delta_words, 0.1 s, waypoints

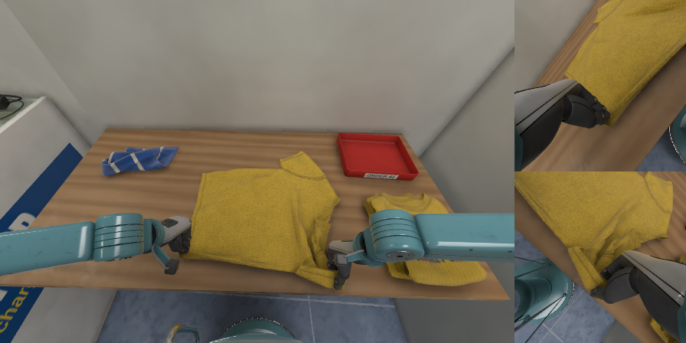R 188 550 117, -10 82 -56, -7 56 83, 0, tips 15 40 124, 22 50 125, 4 47 125. L -192 539 189, -5 98 -21, -25 -21 -94, 0, tips 14 -47 123, 22 -48 125, 4 -46 124. Base. Head 0 50. Camera 581, 0 77 64, 100 0 0

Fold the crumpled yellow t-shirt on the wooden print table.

R right 1 up 2 near 4 tipaway 0 open 31t500482500i499522500m500522500 L right 0 tipaway 0t506468481i496523487m501509495 B500500500 E500499
